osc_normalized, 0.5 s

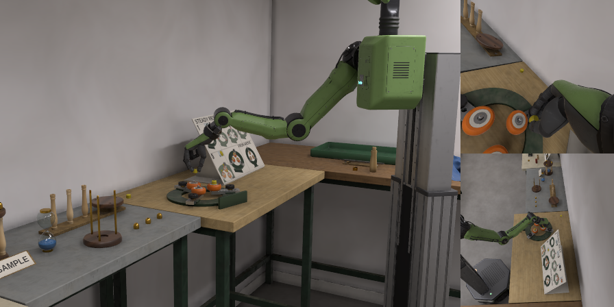R 666 -294 99, 0 0 -100, 93 -36 0, 10, tips 15 31 124, 24 56 125, 6 57 125, -10 44 55. Base. Camera 916 1727 537, -18 -97 -18, -98 19 1

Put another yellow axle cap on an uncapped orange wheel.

[0.039, 0.077, -0.073, 0.003, 0.000, 0.066, 1.00, 0.000, 0.000, 0.000, 0.000, 0.000, 0.000, 0.000, 0.000, 0.000, 0.000, 0.000, 0.000, 0.000, 0.000, 0.000]
